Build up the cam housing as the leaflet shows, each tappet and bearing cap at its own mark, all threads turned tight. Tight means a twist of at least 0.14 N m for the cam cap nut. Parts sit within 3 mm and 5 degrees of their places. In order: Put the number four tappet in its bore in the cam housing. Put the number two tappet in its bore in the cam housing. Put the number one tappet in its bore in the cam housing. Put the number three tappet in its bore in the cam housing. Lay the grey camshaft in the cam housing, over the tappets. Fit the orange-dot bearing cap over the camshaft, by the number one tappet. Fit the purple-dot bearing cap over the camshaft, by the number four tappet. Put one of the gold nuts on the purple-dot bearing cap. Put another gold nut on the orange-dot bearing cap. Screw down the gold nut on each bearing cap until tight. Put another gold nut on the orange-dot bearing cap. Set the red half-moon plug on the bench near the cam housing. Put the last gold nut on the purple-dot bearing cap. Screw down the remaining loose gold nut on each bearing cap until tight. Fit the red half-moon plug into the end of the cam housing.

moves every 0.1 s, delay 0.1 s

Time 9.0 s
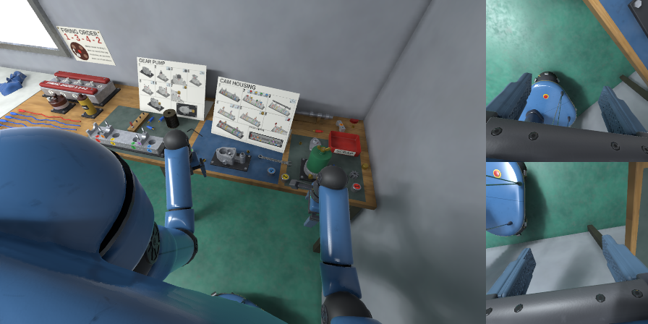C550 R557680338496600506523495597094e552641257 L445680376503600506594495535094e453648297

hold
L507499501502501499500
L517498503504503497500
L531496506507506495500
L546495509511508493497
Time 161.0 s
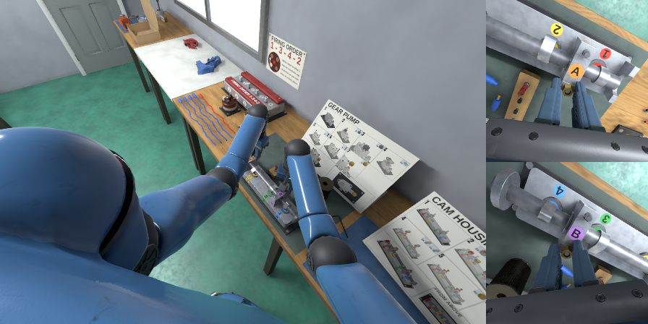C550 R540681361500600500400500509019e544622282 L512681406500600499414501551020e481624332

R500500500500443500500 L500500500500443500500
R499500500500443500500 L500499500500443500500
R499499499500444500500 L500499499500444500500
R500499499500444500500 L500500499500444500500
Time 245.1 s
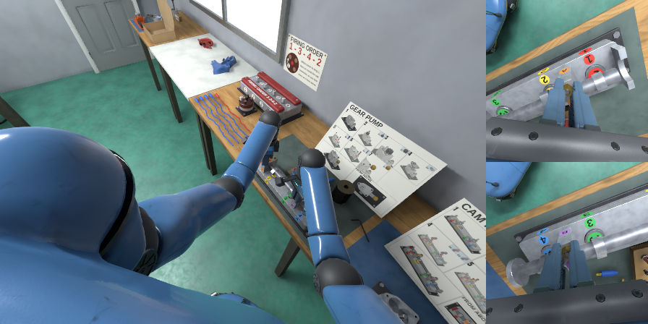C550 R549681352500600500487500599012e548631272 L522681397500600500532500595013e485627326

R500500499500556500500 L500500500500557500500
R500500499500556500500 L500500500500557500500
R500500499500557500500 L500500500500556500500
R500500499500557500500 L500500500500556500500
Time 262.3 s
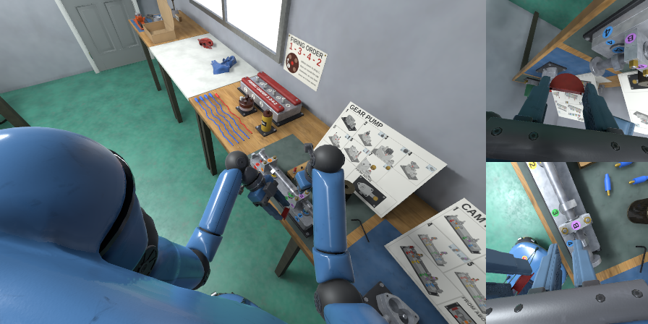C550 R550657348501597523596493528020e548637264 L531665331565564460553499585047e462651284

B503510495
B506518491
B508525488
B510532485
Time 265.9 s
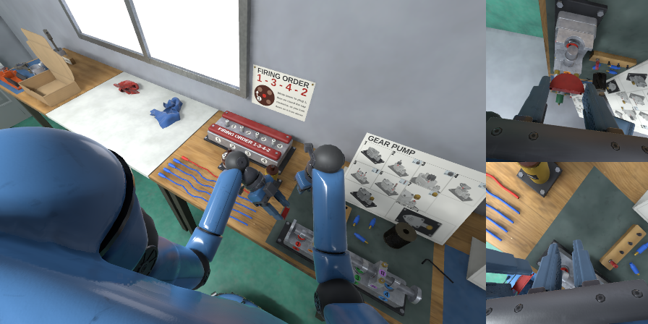C550 R550657348501597523596493528020e549637263 L531665331565564460553499585047e462651284

R502499499500499501500 L507503497500499499500
R502498500500498501500 L514508495500498498500
R504498502 L518514494500499500500
R505498502501500499500 L518518494501499503500
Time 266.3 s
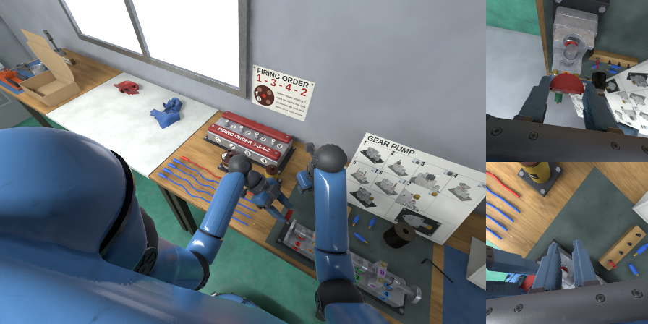C550 R551657348499597523595494529020e549637264 L536669329566564461552499586047e462651283

R505498501501501498500 L514519495503500506500
R504498500501501497500 L507519497503502507500
R503498500 L502520498502502505500
R502499500500500499500 L500523499
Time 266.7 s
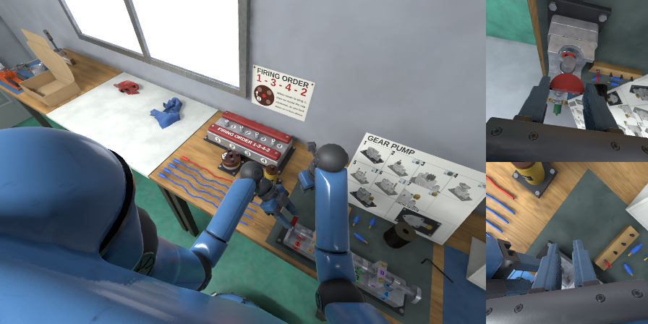C550 R552656349503597524595490528020e549637264 L540678327560570462553501585047e463651283

R501499501500500499500 L500520500
L500515501
R500500500 L499508500
hold
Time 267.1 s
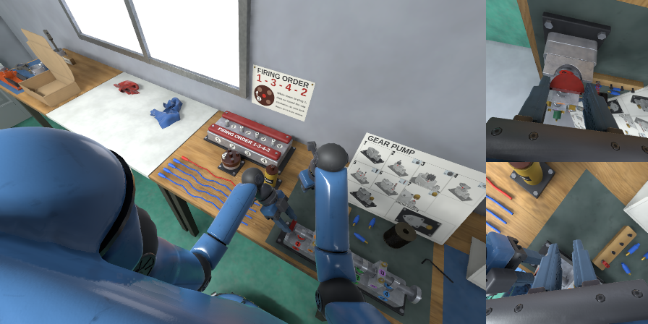C550 R553656349504597524595489528020e549637264 L540685327560571462553501585047e463651282

hold
hold
L500501500
L499502501500500501500
L499503501
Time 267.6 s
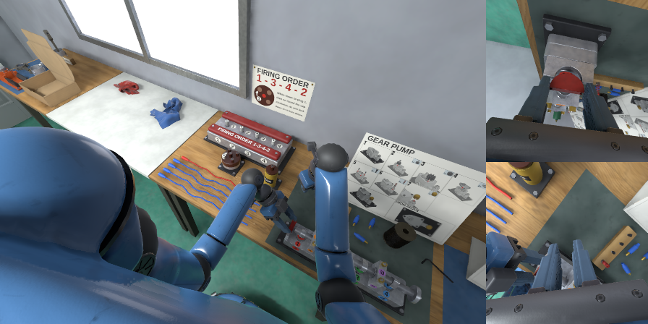C550 R553656349504597524595490528020e549637264 L540685327560571462553501585047e463651282

L500503500
hold
hold
hold
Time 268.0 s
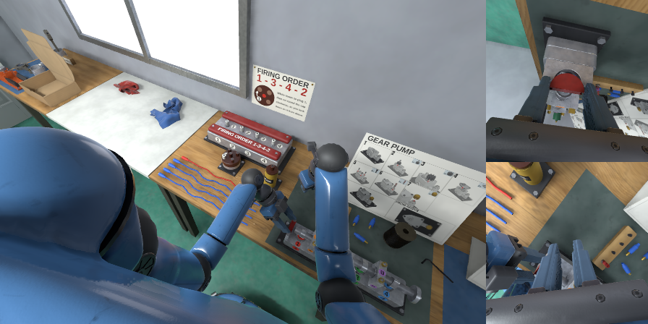C550 R553656349504597524595489528020e549637264 L540686328559571462553501585047e463651282

L500499500
L500496500
hold
hold
L500499499
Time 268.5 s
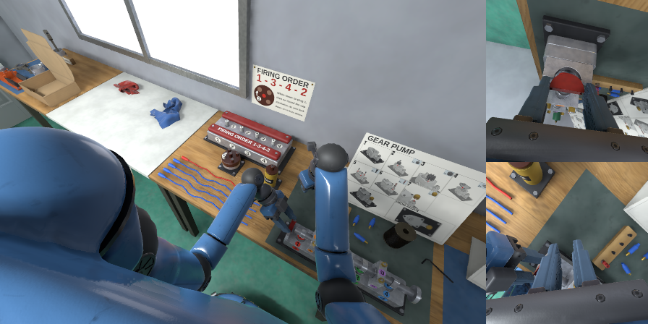C550 R553656349503597524595490528020e549637264 L540685327559571462553501585047e463651282

hold
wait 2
L500500500
L500501500499500499500
L500502500
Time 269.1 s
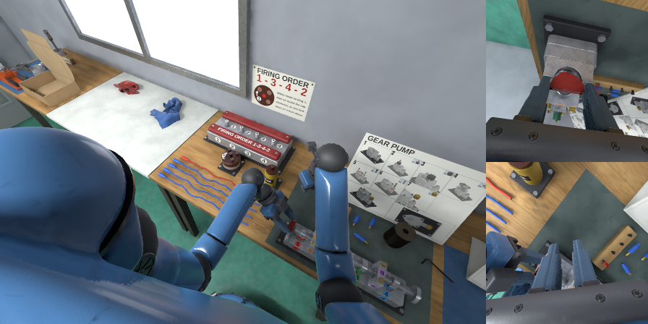C550 R553656349503597524595490528020e549637264 L540685327560571462553501585047e463651282

L500502500
L500503500
L500503499
hold
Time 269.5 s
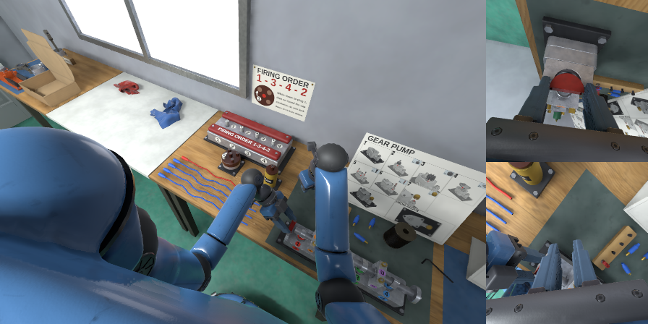C550 R553656349504597524595489528020e549637264 L540686327560570461553501585047e463651282

hold
L500499500
L500497500
hold
L500498499
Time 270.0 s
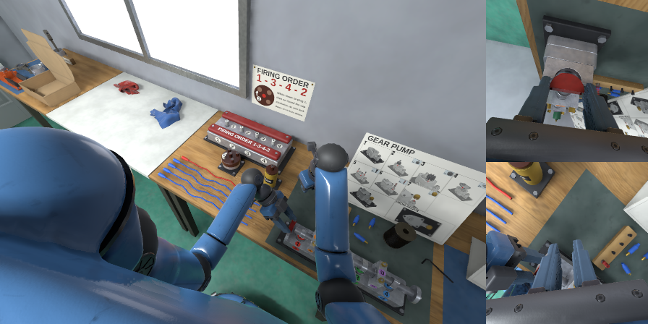C550 R553656349503597524595490528020e549637264 L540685327560570462553501585047e463651282

hold
hold
L499499501
L499499501501500501500
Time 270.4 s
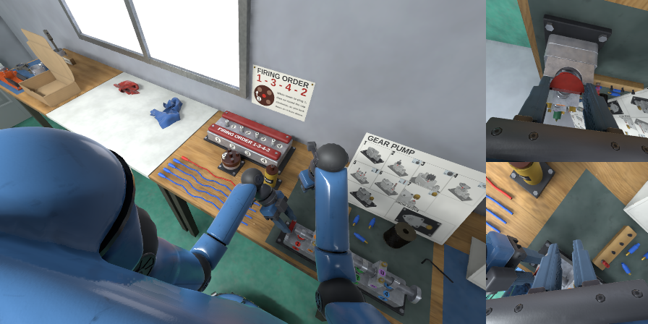C550 R553656349504597524595490528020e549637264 L540685327560570462553501585047e463651282

L499501501
L499503500
L500503500
L500502499
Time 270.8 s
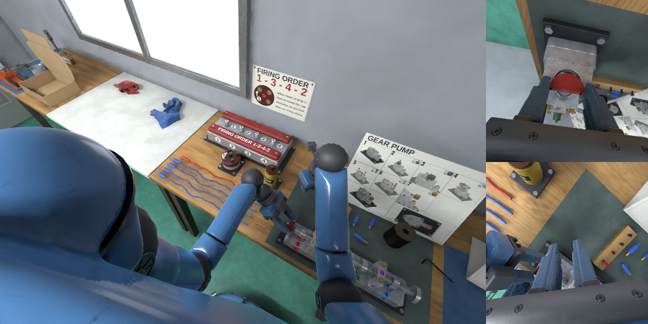C550 R553656349503597524595490528020e549637264 L539686328559571462553501585047e463651282

hold
hold
L500499500
L500496500
L500495499
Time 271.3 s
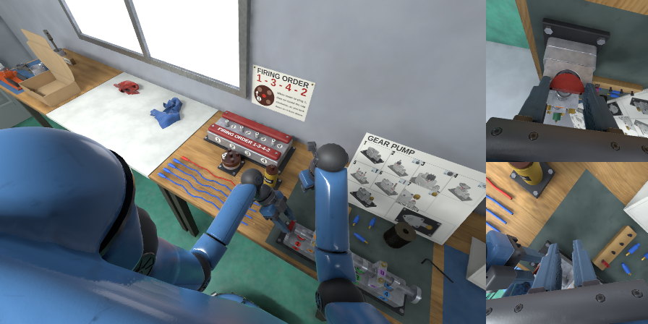C550 R553656349503597524595490528020e549637264 L539685328559571462553501585047e463651282

hold
hold
L500500500
hold
L501500500
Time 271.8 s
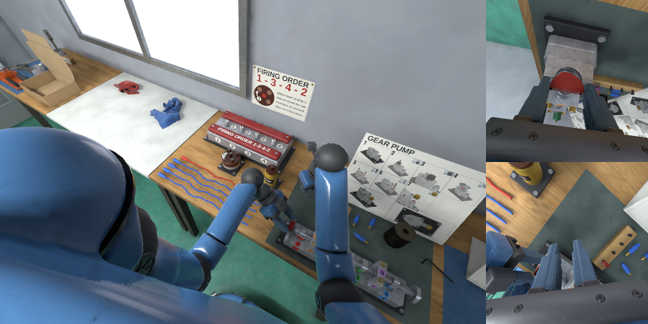C550 R553656349504597524595490528020e549637264 L539685327559571462553501585047e463651282

L502501499499499499500
L502502499
L500503500500500500500
L500503500
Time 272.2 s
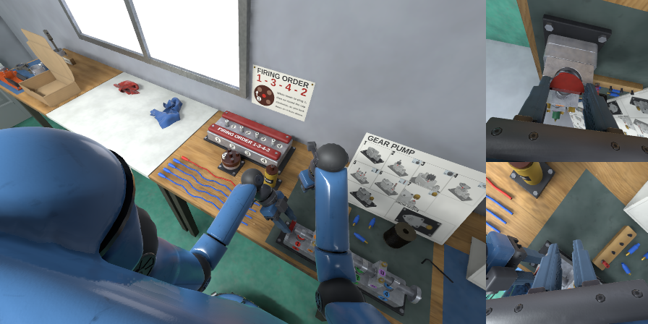C550 R553656349503597524595490528020e549637264 L540686327560571462553501585047e463651282

L500503500
hold
hold
hold
L500502499
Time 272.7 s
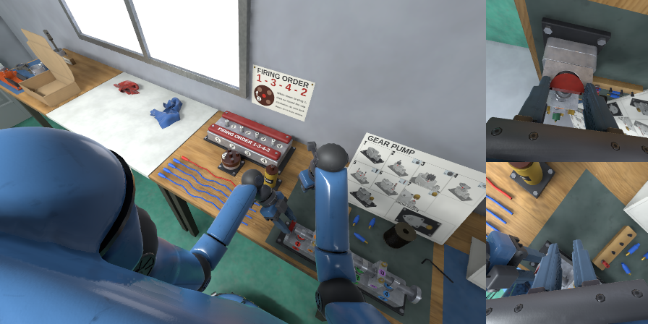C550 R553656349503597524595490528020e549637264 L540686327560571462553501585047e463651282

L499504499
L499504500
L500503500
hold
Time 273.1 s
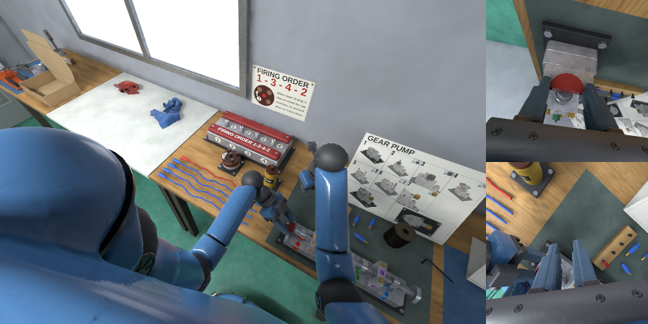C550 R553656349503597524595490528020e549637264 L540688327560571462553501585047e463651282

hold
L500500500
hold
L500500500500500500510
L500500499500500500506
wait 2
L500500500
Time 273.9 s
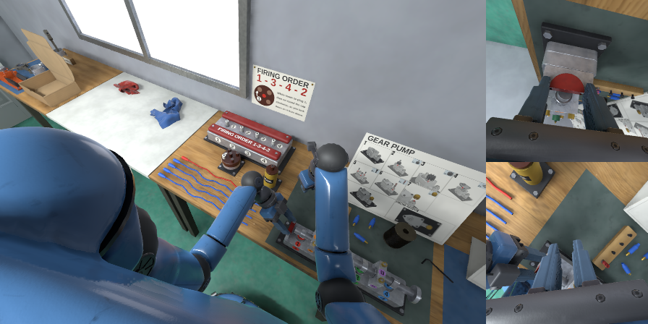C550 R553656349504597524595490528020e549637264 L540688327560571462553501585053e463651281

hold
hold
hold
L498494502
L495487503
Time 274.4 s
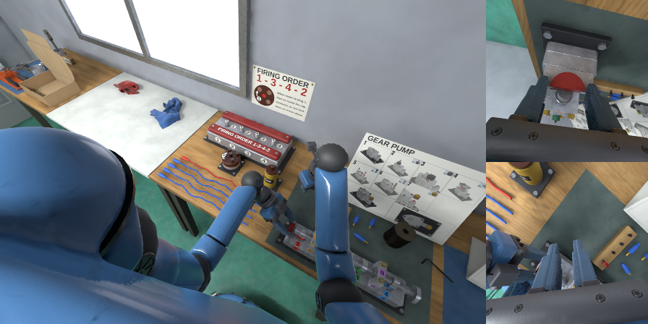C550 R553656349503597524595490528020e549637264 L540688327560571462553501585053e463651282

L492482504
L490480505500499500500
L490480502500496500500
L491481496500495500500
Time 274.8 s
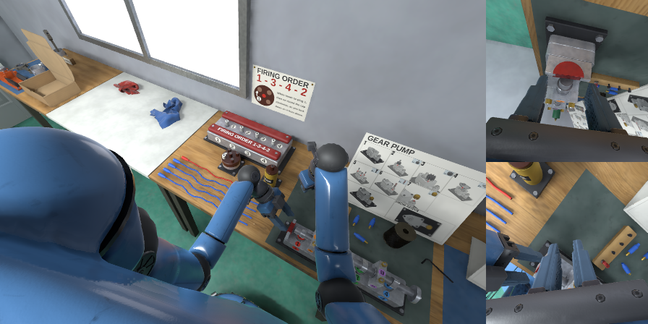C550 R553656349503597524595490528020e549637264 L536680329560571463551501586053e462651281

L490480486500497500500
L488478476
L489480472500502500500
L491485474499504500500
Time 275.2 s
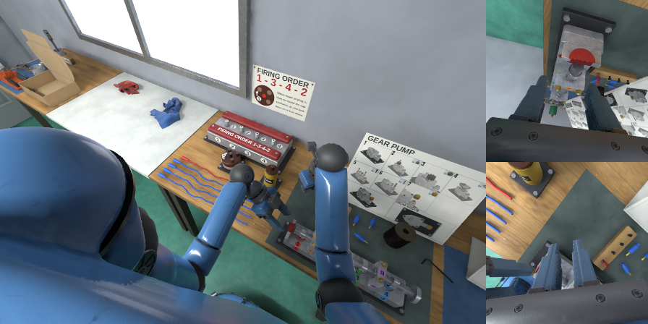C550 R553656349503597524595490528020e549637264 L531671322562571466548501588053e458652274

L493490481499504500500
L496494488
L498497494500502500500
hold
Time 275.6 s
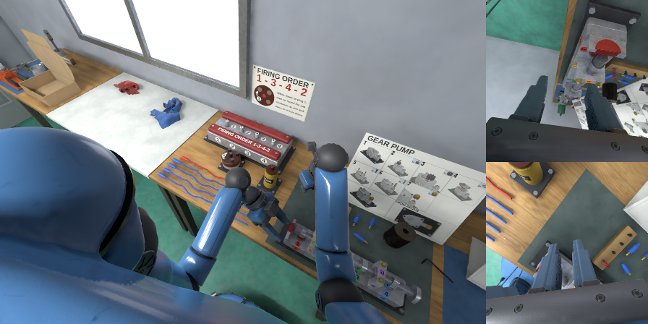C550 R553656349503597524595490528020e549637264 L528667315560571463552501586053e456652271

hold
L500500499
hold
hold
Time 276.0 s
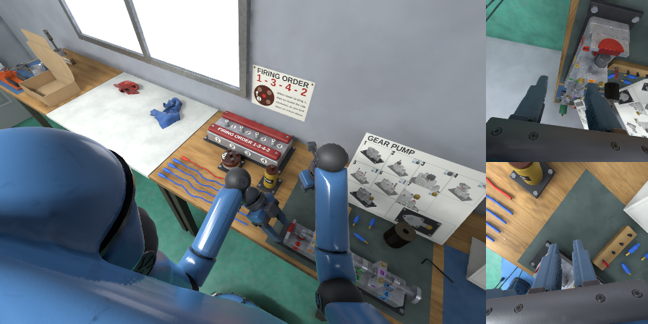C550 R553656349503597524595490528020e549637264 L528667314560571462552501585053e456652271

hold
hold
hold
hold
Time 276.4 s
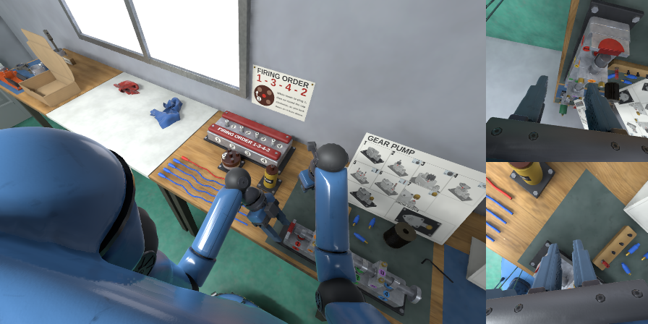C550 R553656349503597524595490528020e549637264 L528667314560571462552501585053e456652271

hold
hold
hold
hold
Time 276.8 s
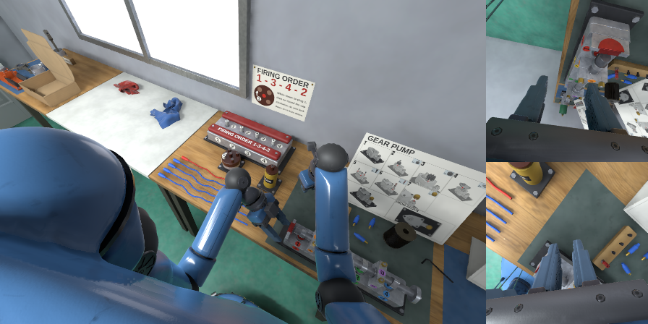C550 R553656349503597524595490528020e549637264 L528667314560571462552501585053e456652271

done
